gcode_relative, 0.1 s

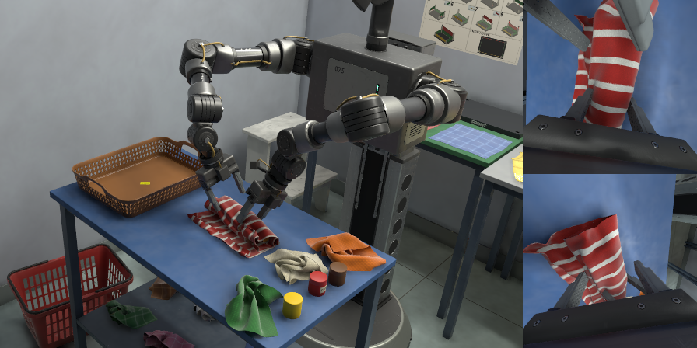R 523 -126 76, -26 30 -92, -94 13 31, 84. L 520 -45 41, 36 -31 -88, -90 13 -41, 60. Base. Camera 1591 918 947, -67 -58 -47, -68 73 7

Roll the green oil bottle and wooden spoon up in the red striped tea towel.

T1 G91 G1 X-2.0 Y0.3 Z3.7 A-0.6 B-3.1 C0.0 S83.6
T2 G91 G1 X0.4 Y0.1 Z1.0 A0.3 B3.2 C-0.1 S49.9
